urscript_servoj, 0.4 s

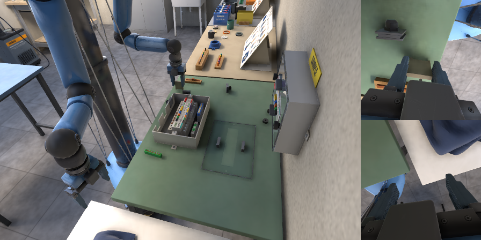R joints 48 11 96 0 -107 -48, 361 -528 132, 0 0 -100, 0 -100 0, 94. L joints 1 -27 118 0 -91 -82, 269 221 51, 0 0 -100, -99 -17 0, 47. Torso joints 832. Base. Camera 818 -706 738, -39 64 -67, 89 45 -8
servoj([0.8378, 0.1934, 1.6766, -0.0002, -1.8702, -0.8378]) # right
rq_move(0) # right
servoj([0.0244, -0.4655, 2.0584, -0.0040, -1.5910, -1.4267]) # left
rq_move(128) # left
set_torso([0.832])
set_base([0.000, 0.000, 0.0000])

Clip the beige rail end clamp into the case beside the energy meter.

servoj([0.8364, 0.1945, 1.6747, -0.0007, -1.8698, -0.8366]) # right
servoj([-0.1038, -0.4146, 2.2660, -0.0044, -1.8503, -1.2996]) # left
rq_move(158) # left
set_base([0.000, 0.000, 0.0001])
